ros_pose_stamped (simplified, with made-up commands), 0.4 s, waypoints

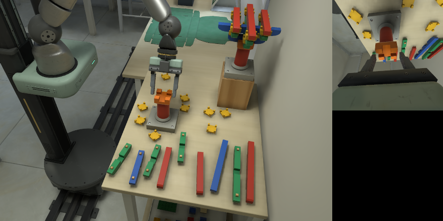R 513 -102 902, 1 -50 -87, 100 2 0, 68. Base. Camera 663 -810 1524, -14 70 -70, 98 20 1
pose: {position: {x: 0.5128, y: -0.1021, z: 0.9016}, orientation: {x: 0.678, y: 0.688, z: -0.181, w: 0.185}}
gripper: {position: 0.0677}
base: {forward: 0.0000, left: 0.0000, turn_left: 0.000}

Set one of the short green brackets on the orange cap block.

pose: {position: {x: 0.5429, y: -0.1346, z: 0.9262}, orientation: {x: 0.685, y: 0.701, z: -0.137, w: 0.145}}
